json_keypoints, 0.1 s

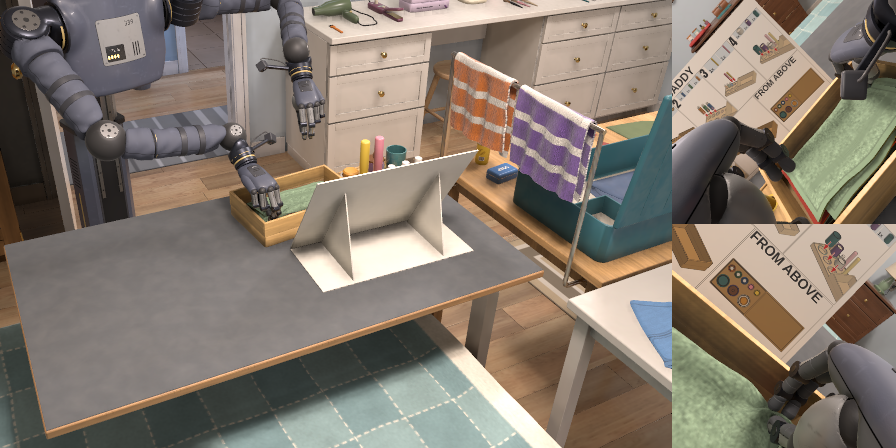R 582 94 58, 24 -5 -97, 96 -11 24, 2, tips 16 41 122, 23 57 124, 6 58 124, -10 40 62, -21 40 56. L 478 309 188, 14 -3 -99, -86 49 -13, 40, tips 15 -19 125, 23 -75 125, 6 -75 125, -10 -40 66, -21 -39 60. Base. Camera 1759 -908 1004, -58 62 -53, 71 70 3
{"right": {"points": [552.9, 99.1, 174.3, 571.2, 94.7, 55.3, 592.4, 92.3, 60.7], "thumb": [15.7, 40.9, 122.1], "index": [23.0, 57.5, 124.2], "middle": [6.2, 58.4, 123.8], "ring": [-9.7, 40.3, 61.7], "little": [-20.8, 39.6, 56.0]}, "left": {"points": [461.4, 312.8, 306.5, 451.8, 324.0, 183.6, 503.8, 294.7, 191.7], "thumb": [15.0, -19.3, 124.5], "index": [23.4, -74.5, 125.4], "middle": [6.1, -74.5, 125.4], "ring": [-9.8, -40.4, 66.1], "little": [-21.3, -39.3, 59.5]}, "base": [0.0, 0.0, 0.000]}

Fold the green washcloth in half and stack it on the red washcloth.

{"right": {"points": [556.5, 98.6, 175.4, 569.1, 94.5, 55.7, 588.6, 92.4, 59.5], "thumb": [15.7, 45.9, 120.1], "index": [23.0, 54.5, 123.2], "middle": [6.2, 55.4, 122.8], "ring": [-9.7, 40.3, 58.7], "little": [-20.4, 40.3, 54.6]}, "left": {"points": [461.4, 312.8, 306.4, 451.6, 324.1, 183.5, 504.1, 294.5, 191.7], "thumb": [14.8, -19.2, 124.7], "index": [23.4, -74.6, 125.3], "middle": [5.9, -75.0, 125.6], "ring": [-9.9, -40.8, 65.6], "little": [-20.9, -39.5, 58.7]}}
